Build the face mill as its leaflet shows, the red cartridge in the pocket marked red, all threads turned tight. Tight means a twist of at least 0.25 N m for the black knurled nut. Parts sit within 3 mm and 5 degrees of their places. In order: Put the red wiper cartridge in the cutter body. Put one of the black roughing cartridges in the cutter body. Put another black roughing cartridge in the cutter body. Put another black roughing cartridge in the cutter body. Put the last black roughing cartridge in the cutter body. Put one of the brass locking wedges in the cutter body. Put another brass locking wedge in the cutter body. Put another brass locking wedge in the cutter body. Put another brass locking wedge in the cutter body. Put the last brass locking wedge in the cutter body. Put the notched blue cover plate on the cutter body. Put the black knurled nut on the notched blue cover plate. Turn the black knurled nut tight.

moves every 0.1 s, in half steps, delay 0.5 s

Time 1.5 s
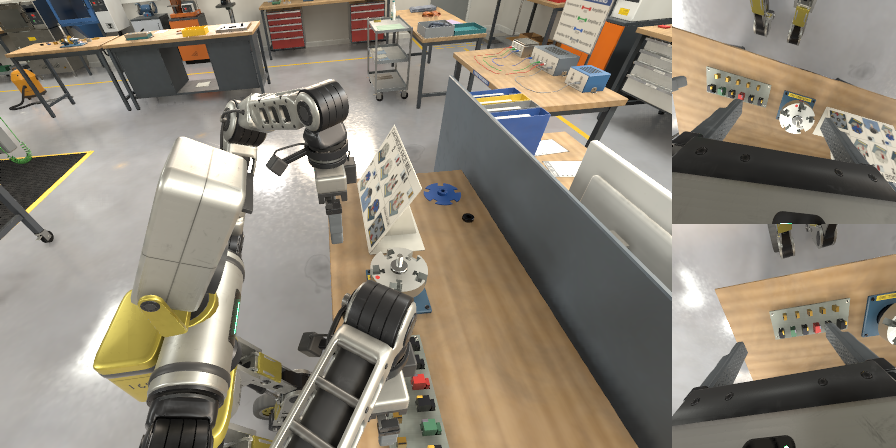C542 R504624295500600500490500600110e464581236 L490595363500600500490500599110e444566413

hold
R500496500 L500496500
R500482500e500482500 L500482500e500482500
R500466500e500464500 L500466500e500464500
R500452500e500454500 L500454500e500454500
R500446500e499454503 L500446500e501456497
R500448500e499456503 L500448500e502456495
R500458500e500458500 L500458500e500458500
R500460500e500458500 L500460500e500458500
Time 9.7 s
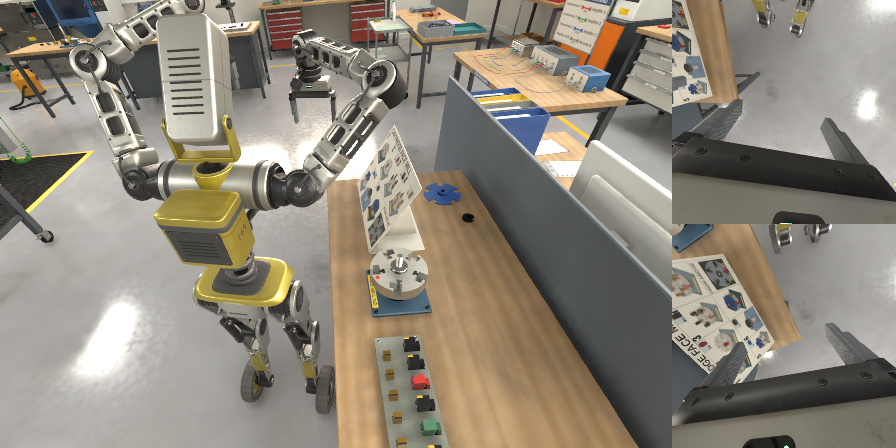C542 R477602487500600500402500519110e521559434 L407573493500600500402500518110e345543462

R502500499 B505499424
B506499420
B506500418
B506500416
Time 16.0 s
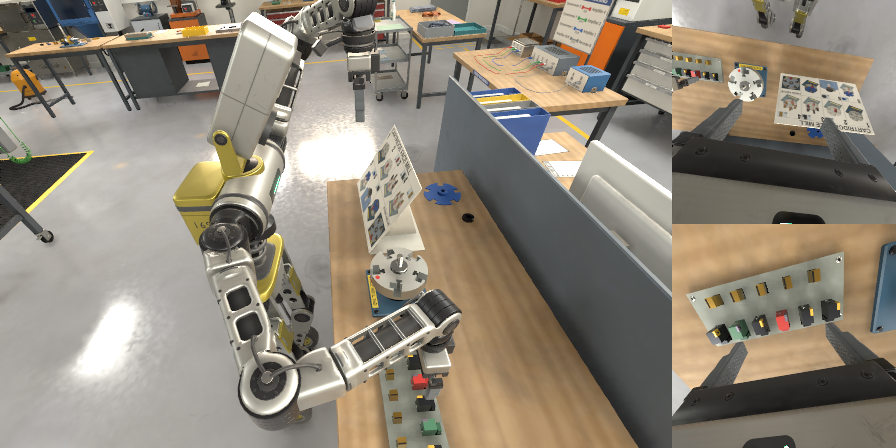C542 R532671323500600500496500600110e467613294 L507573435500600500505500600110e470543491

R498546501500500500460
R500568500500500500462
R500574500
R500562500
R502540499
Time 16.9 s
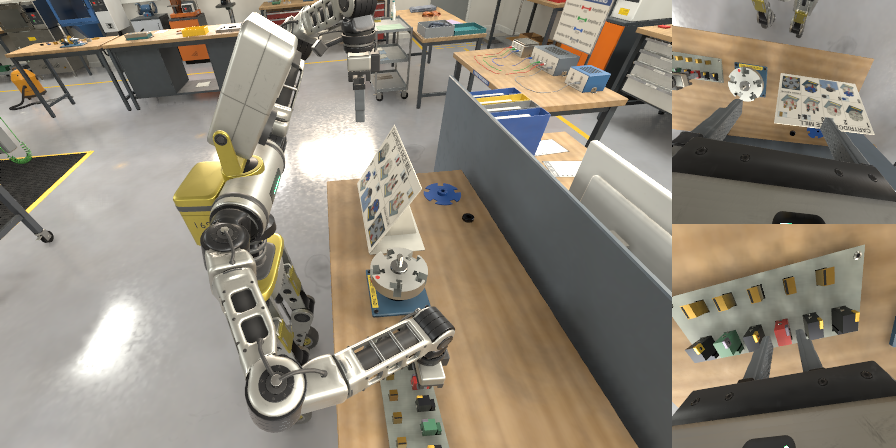C542 R532686324500600500496500600033e467617294 L507573435500600500505500600110e470543491

hold
R500500500500500500467
hold
hold
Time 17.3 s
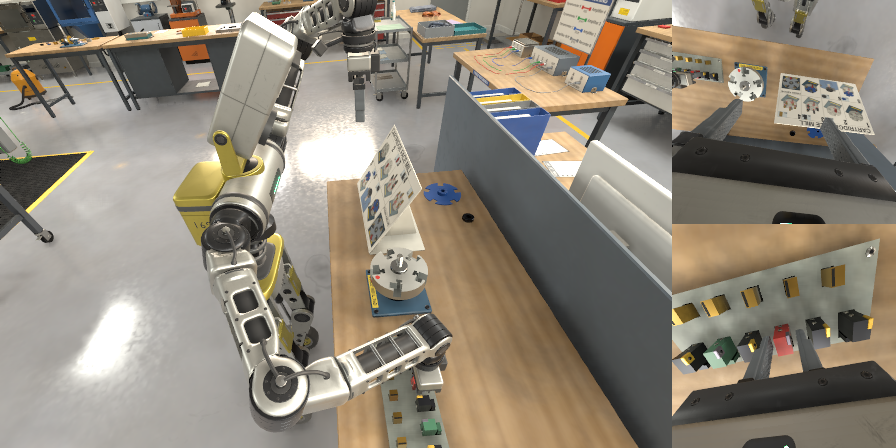C542 R532690323500600500496500600033e467619295 L507573435500600500505500600110e470543491

hold
R500492500
R500480500
R501454502
R499424507
R494400526
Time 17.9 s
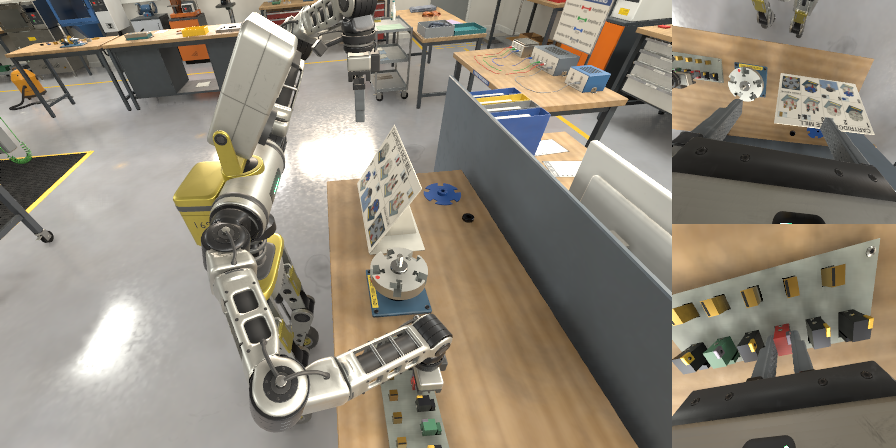C542 R532690323500600500496500600020e467619295 L507573435500600500505500600110e470543491

R483392554
R474400584
R470412605e534470516
R467436617
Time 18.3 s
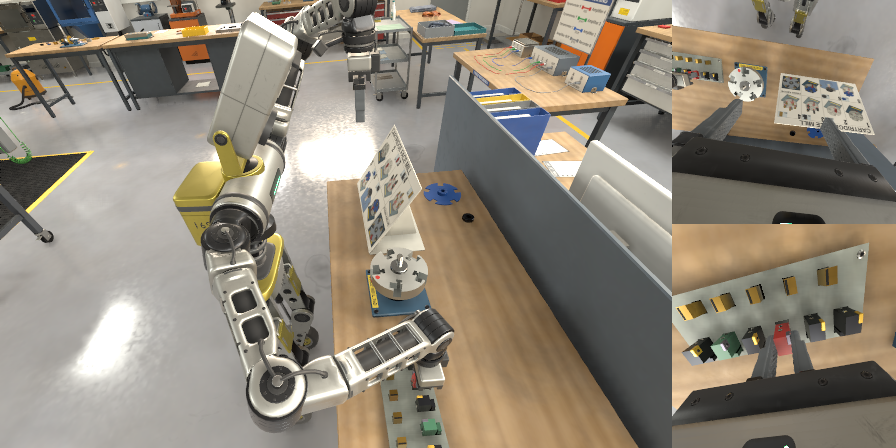C542 R532684324500600500496500600020e467618294 L507573435500600500505500600110e470543491

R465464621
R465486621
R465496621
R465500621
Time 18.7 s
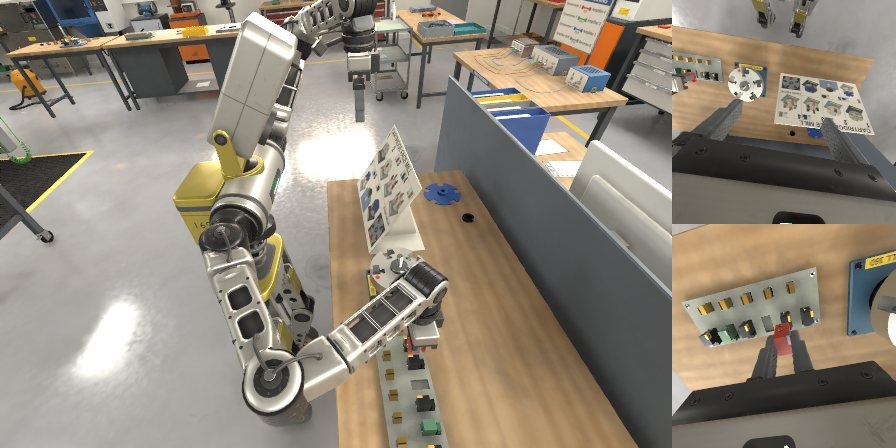C542 R528662337500600500496500600020e468613294 L507573435500600500505500600110e470543491

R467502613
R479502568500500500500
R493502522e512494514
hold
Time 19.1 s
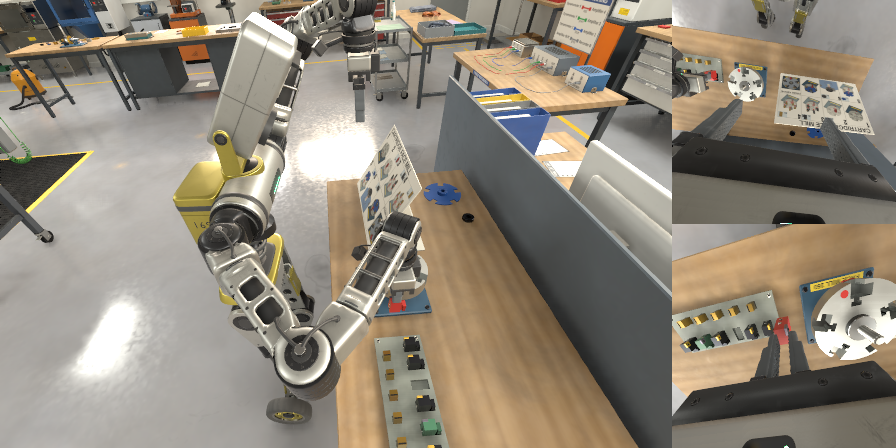C542 R521655362500600500496500600000e479609301 L507573435500600500505500600110e470543491

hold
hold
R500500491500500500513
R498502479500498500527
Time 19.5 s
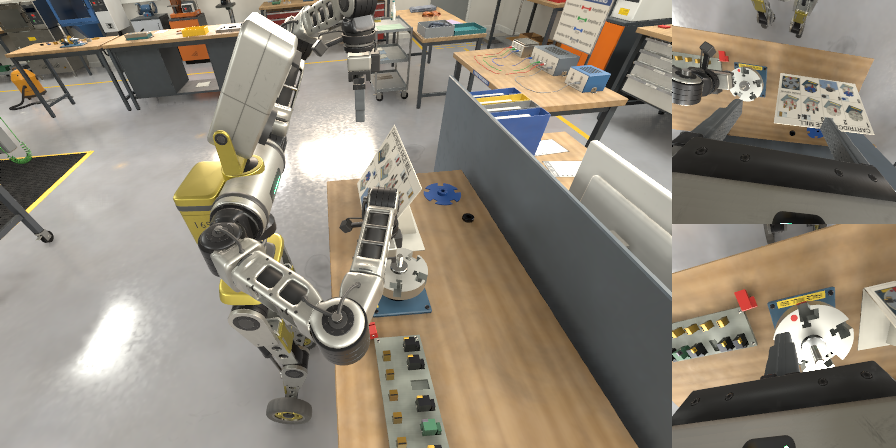C542 R516655381500600499496501600000e492610313 L507573435500600500505500600110e470543491

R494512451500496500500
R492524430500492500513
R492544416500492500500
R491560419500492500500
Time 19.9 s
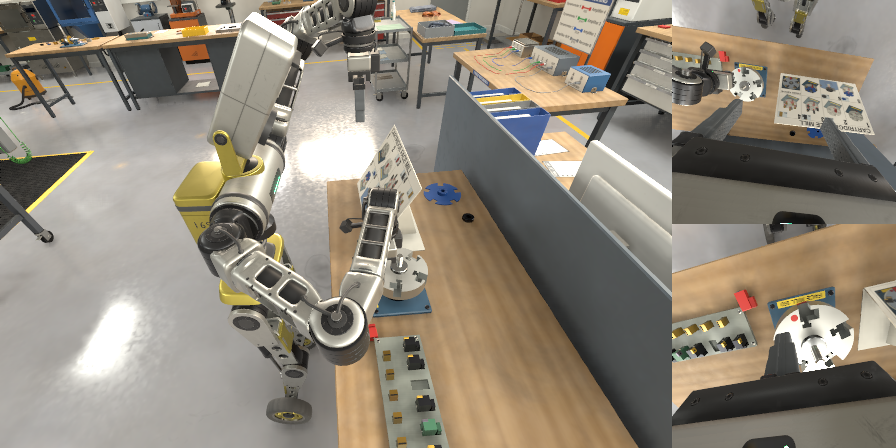C542 R516656380500600500496500600000e491609313 L507573435500600500505500600110e470543491

R491568441
R493570465499498498500
R484570483501498488500
R470568491502500478500
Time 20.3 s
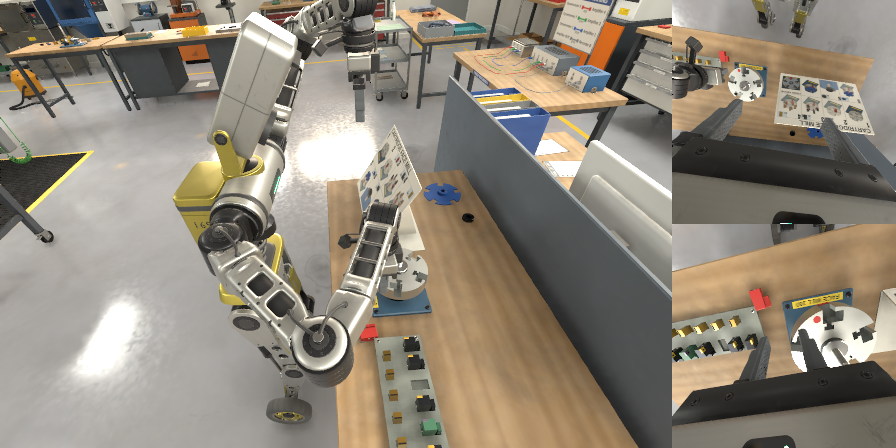C542 R515659369500600500492500600040e485610306 L507573435500600500505500600110e470543491

R456564494503500471500
R452558496504500469500
R462542497504500478500
R477522499504500486500
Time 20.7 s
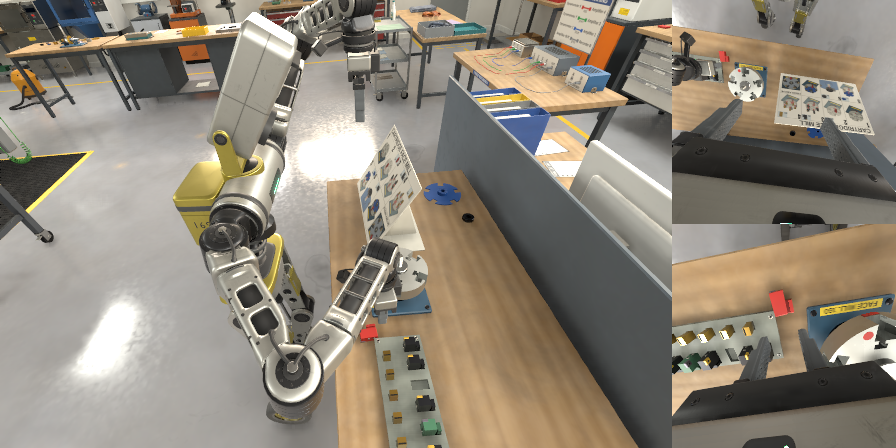C542 R513674358502600500489500599040e474616298 L507573435500600500505500600110e470543491

R491508500
R497502499499500498500
hold
R500500500500500500500
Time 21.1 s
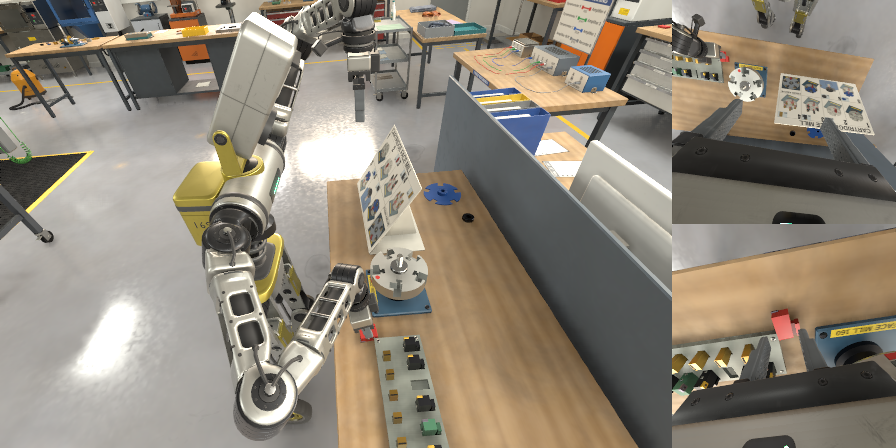C542 R504687357521598502489501599040e462620292 L507573435500600500505500600110e470543491

hold
hold
hold
R499504498
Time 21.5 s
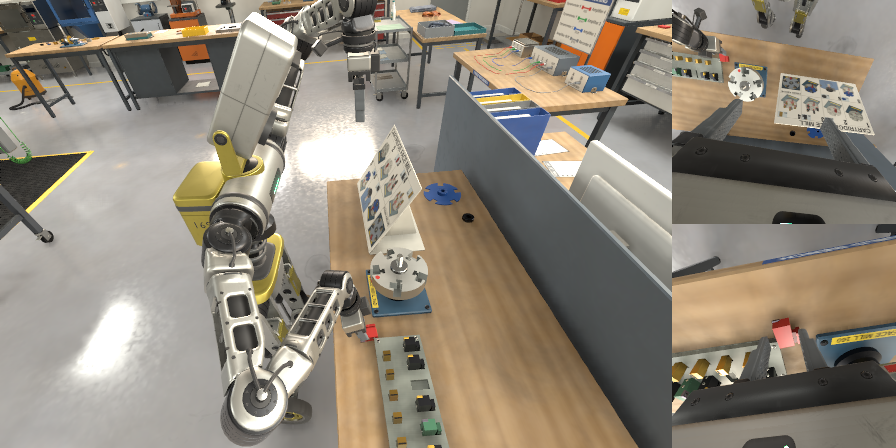C542 R502689357526597503489500599040e458621291 L507573435500600500505500600110e470543491

R499512498
R499522498
R500530500
R500532500
R500524500
R500514500
R500506500
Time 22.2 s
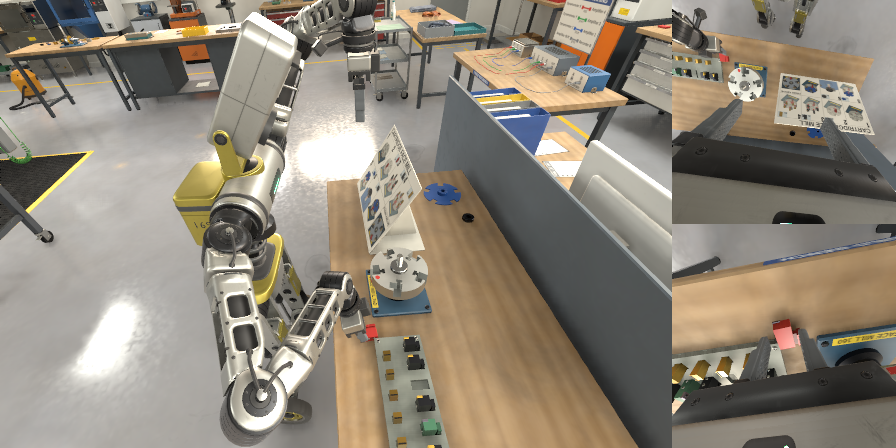C542 R502690356526597503489500599040e458621291 L507573435500600500505500600110e470543491

hold
hold
R500500500500500500460
hold
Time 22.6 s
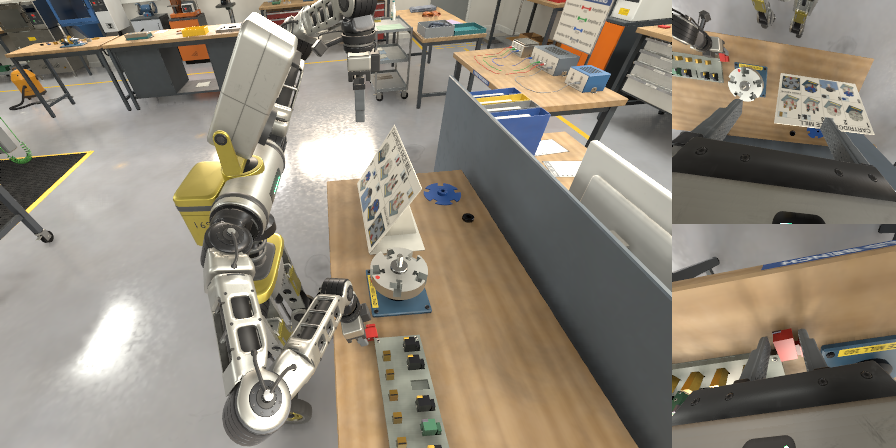C542 R502695356526597503489500599040e459624292 L507573435500600500505500600110e470543491

hold
hold
hold
hold
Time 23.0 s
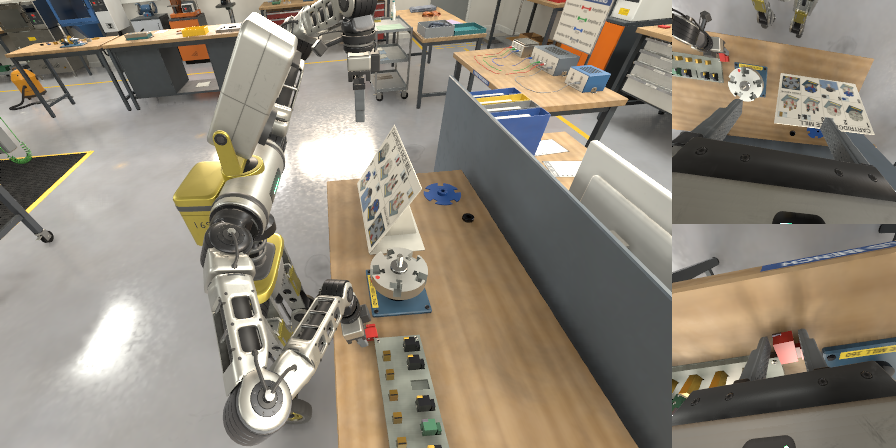C542 R502696356526597503489500599040e459624292 L507573435500600500505500600110e470543491

R500496500
R500488500
R502472499
R500458500502502499500
R499456498508508498500
R497464495515516499500
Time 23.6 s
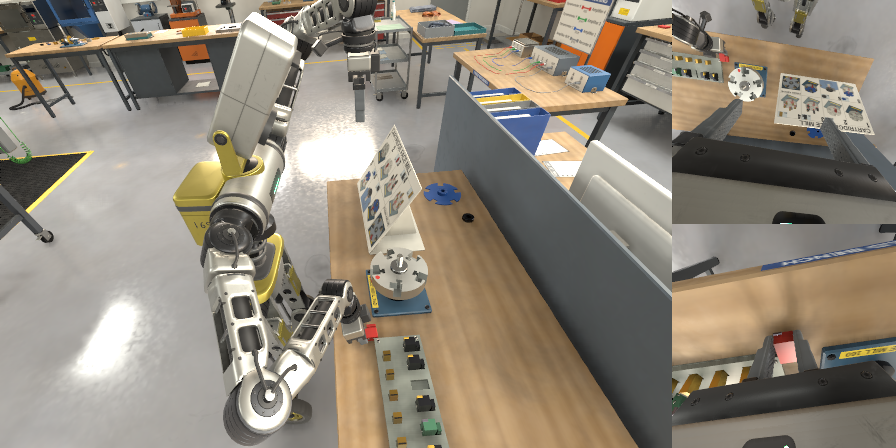C542 R502696356526597503489500599026e459624292 L507573435500600500505500600110e470543491

R496478493528530501500
R496490493539540504500
R495496491547546507500
R496496493550548509500
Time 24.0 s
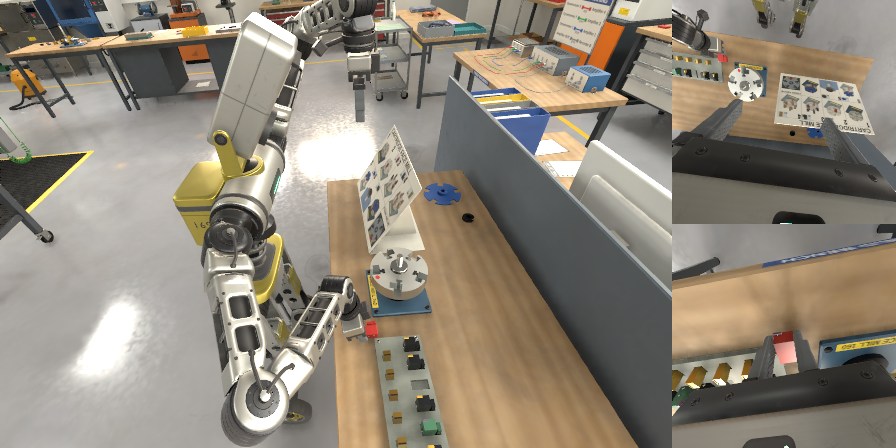C542 R502691356525597503489500599026e458622291 L507573435500600500505500600110e470543491

R496496493550548514500
R495496491550548517500
R494494492550546521500
R494494492551544523500
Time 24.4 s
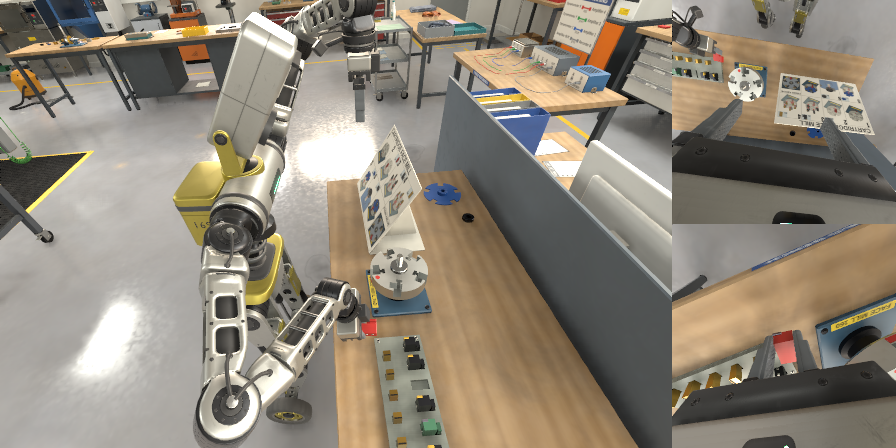C542 R501686355526596513505485599026e448617288 L507573435500600500505500600110e470543491

R495494491550542526500
R495494491552540529500
R495492491552536534500
R495492491551534536500
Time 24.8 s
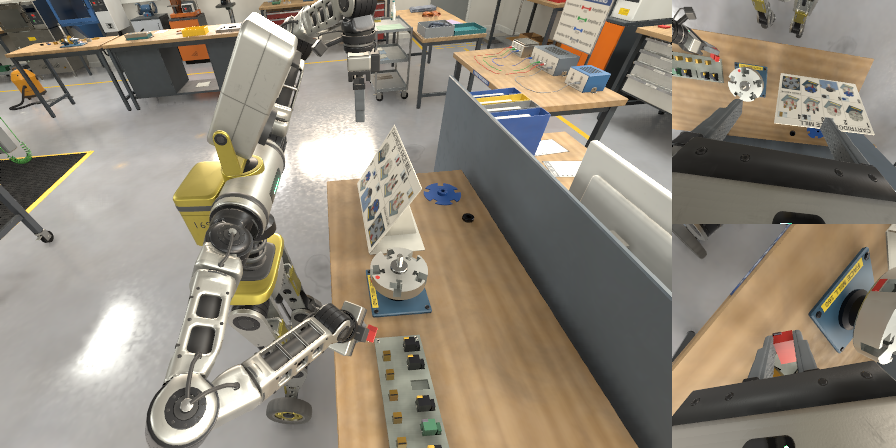C542 R500686354528587541544451575026e435611286 L507573435500600500505500600110e470543491

R496490493551532536500
R496490493552530538500
R497490495552528543500
R497492499550524543500
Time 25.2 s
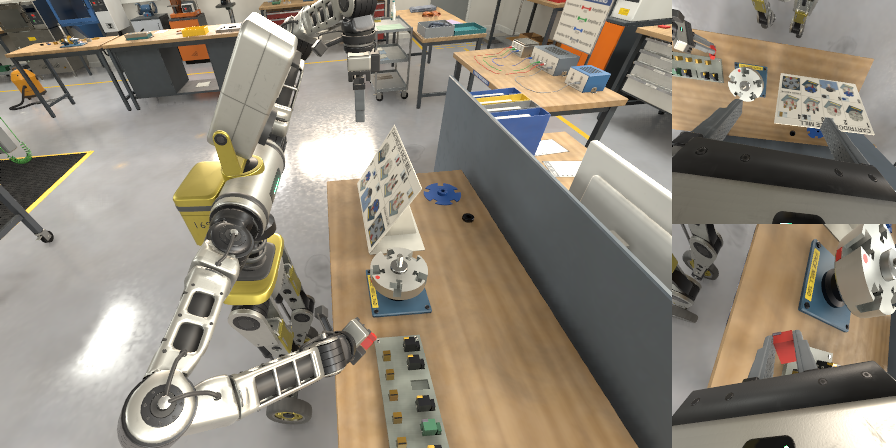C542 R499685352529573562572441536026e429608286 L507573435500600500505500600110e470543491

R499498503546518539500
R499504503539514536500
R499510503528510526500
R499514503517506516500
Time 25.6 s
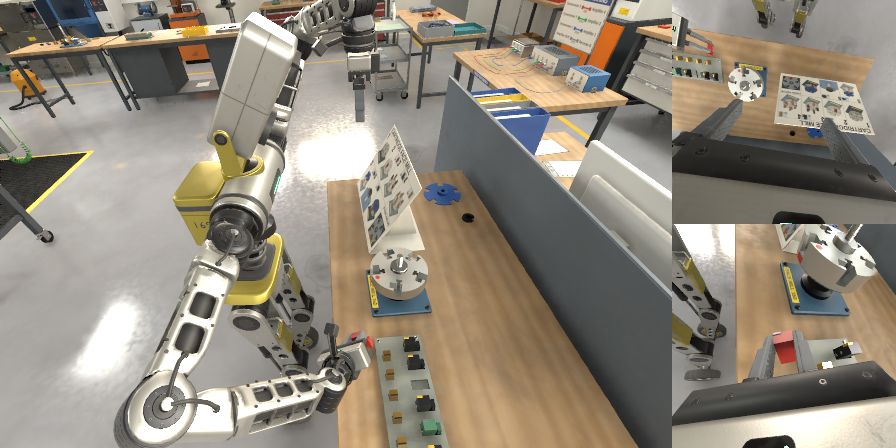C542 R498683350529554579590457496026e429609286 L507573435500600500505500600110e470543491

R501512502508502507500
hold
R500502500501500502500
hold
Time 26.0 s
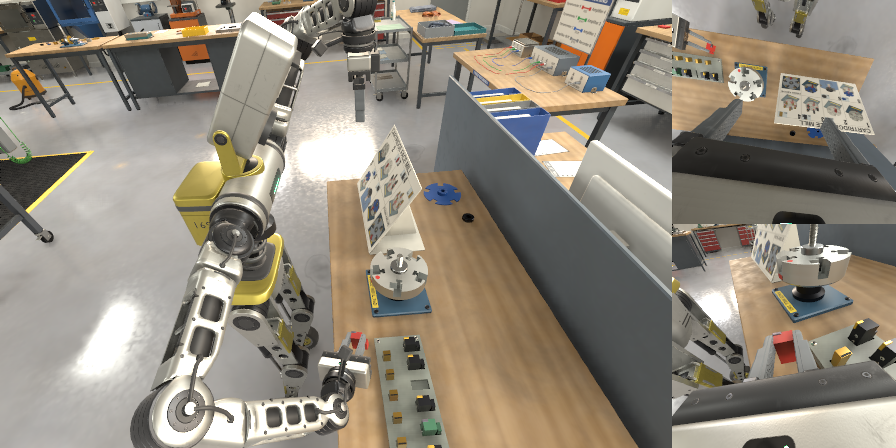C542 R498683350528533590596490474026e434613286 L507573435500600500505500600110e470543491

hold
hold
R500500500502500499500
R500504500
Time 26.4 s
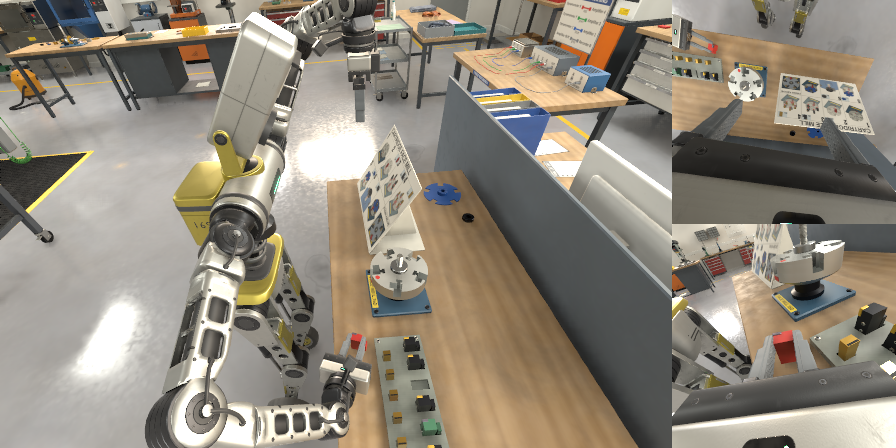C542 R498685350528528592596500471026e437615286 L507573435500600500505500600110e470543491

R499510498502500499500
R499514498502500499500
R498510501
R498506501
hold
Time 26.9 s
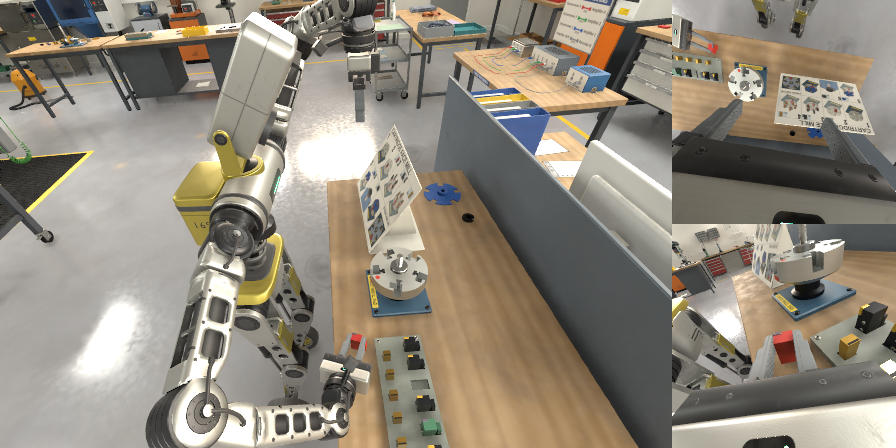C542 R498686350528527592596500471026e437616286 L507573435500600500505500600110e470543491

hold
hold
R500502500500500500504
hold
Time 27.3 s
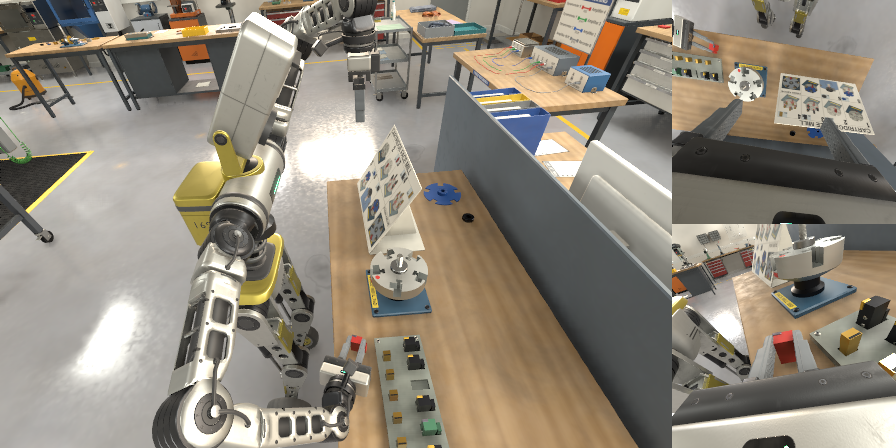C542 R498688350528526592596500471026e439617287 L507573435500600500505500600110e470543491

R500502500500500500510
R500502500498500501504
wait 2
R500500500500500500510
hold
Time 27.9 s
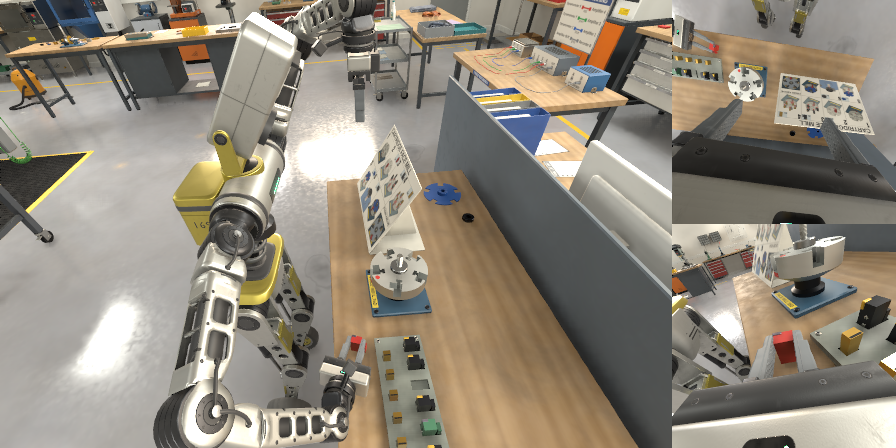C542 R497688350529525592596500471026e439617287 L507573435500600500505500600110e470543491

hold
hold
R500498500
R501494497
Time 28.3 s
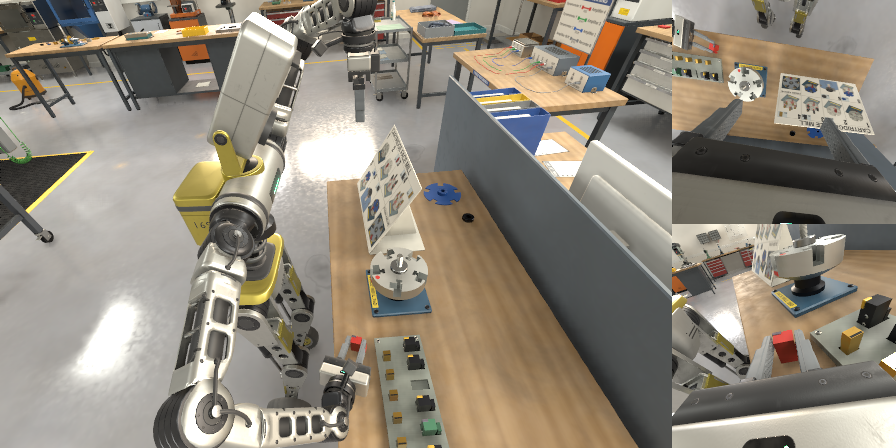C542 R497689350528526592596500471030e439617287 L507573435500600500505500600110e470543491

R499488494
R496472488
R495460482
R494460480
R496466484
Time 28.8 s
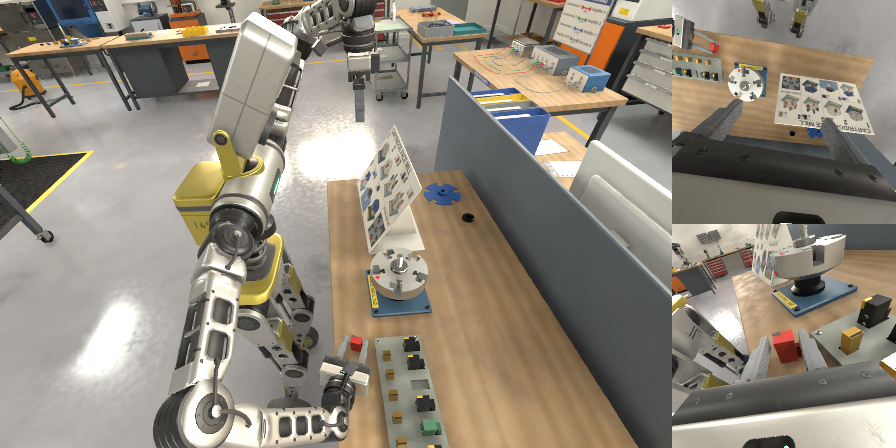C542 R497688350528526592596500471040e439617287 L507573435500600500505500600110e470543491

R497480490
R500492496
R500498500
hold
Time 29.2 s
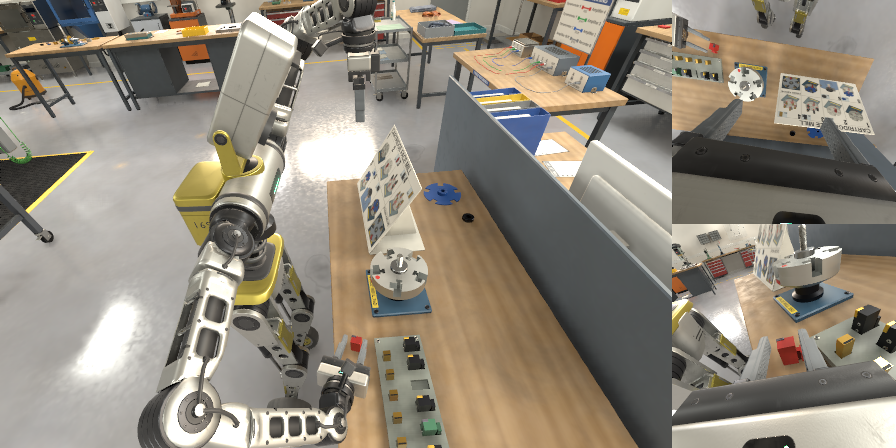C542 R497682347529526592596500470040e435614286 L507573435500600500505500600110e470543491

hold
hold
R500492500496498497497
R501484502492496493496
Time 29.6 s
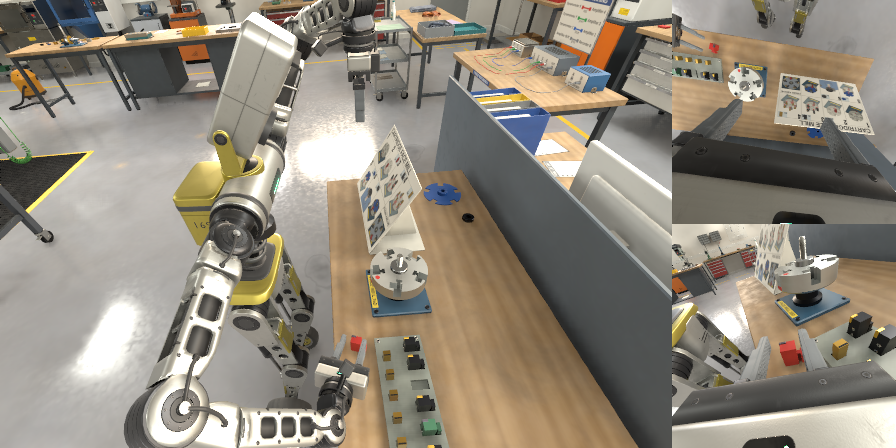C542 R496678345528526592596500471040e432611286 L507573435500600500505500600110e470543491

R502488504479494486500
R501498506469490480497
R501504506460484476500
R501508506456482473500
R503508505454478473500
